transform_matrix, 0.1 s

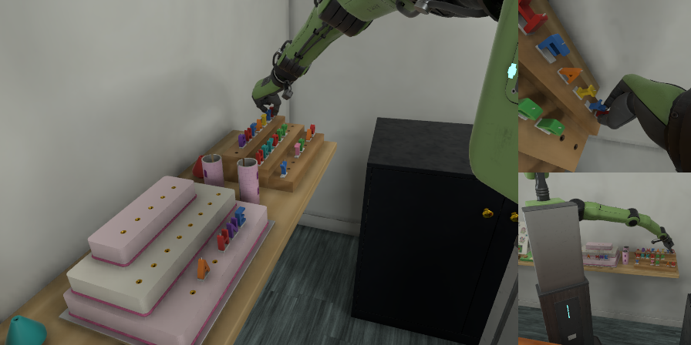R 44 -876 98, -33 -41 -85, 78 -62 -1, 0, tips 15 37 124, 16 57 125, 6 44 70, -10 40 61. Base. Camera 348 154 478, -21 -85 -48, -96 27 -4
matrix: 0.527 0.781 -0.334 0.044 0.667 -0.624 -0.407 -0.876 -0.527 -0.008 -0.850 0.098; gripper: 0.000; thumb: 0.015 0.037 0.124; index: 0.016 0.057 0.125; middle: 0.006 0.044 0.070; ring: -0.010 0.040 0.061
base: 0.000 0.000 0.000

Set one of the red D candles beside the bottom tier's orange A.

matrix: 0.527 0.781 -0.335 0.044 0.668 -0.624 -0.405 -0.877 -0.526 -0.010 -0.851 0.097; thumb: 0.016 0.043 0.123; index: 0.017 0.051 0.124; middle: 0.006 0.044 0.067; ring: -0.010 0.041 0.059
